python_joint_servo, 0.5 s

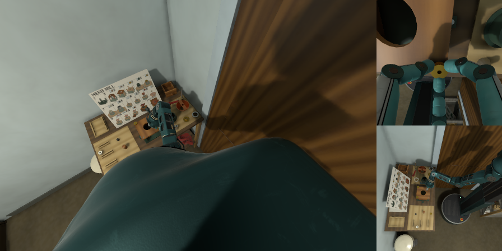R joints 19 23 70 40 -87 96, 521 -74 907, 3 -1 -100, -43 -90 0, 18, tips 0 -17 151, 15 9 151, -15 9 152. Torso joints 828. Base. Camera 83 -34 1702, 38 -25 -89, -55 -84 0
arm.servo_j([0.323, 0.393, 1.227, 0.693, -1.511, 1.672])
arm.gripper.move(0.018)
arm.move_thumb(0.000, -0.017, 0.151)
arm.move_index(0.015, 0.009, 0.151)
arm.move_middle(-0.015, 0.009, 0.152)
torso.move(0.828)
base.move(0.000, 0.000, 0.000)

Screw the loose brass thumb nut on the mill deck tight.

arm.servo_j([0.227, 0.215, 1.492, 0.291, -1.022, 2.686])
arm.gripper.move(0.003)
arm.move_thumb(0.000, 0.007, 0.139)
arm.move_index(-0.012, -0.007, 0.132)
arm.move_middle(0.014, -0.008, 0.131)
